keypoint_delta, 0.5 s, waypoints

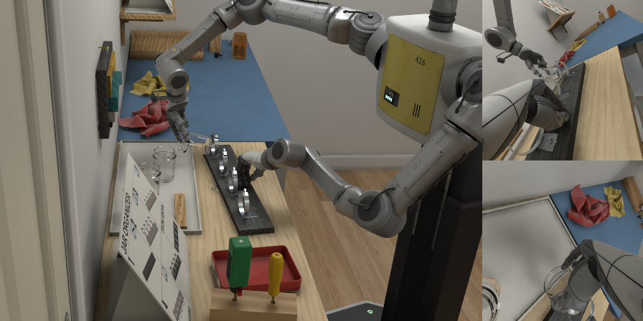R -144 882 1850, 37 88 -29, -32 41 86, 39, tips 12 12 134, 17 86 135, 7 48 67, -11 46 60. L 75 935 1679, -19 96 19, 68 27 -69, 0, tips 19 -55 131, 24 -62 136, 6 -48 132, -11 -55 131. Camera 968, 3 46 89, 100 -6 0

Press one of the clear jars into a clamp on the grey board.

R513499506496505512506492485t503532494i502471493m500500500r500500500 L500505500503501496497499502t502479489i497520492m500501499
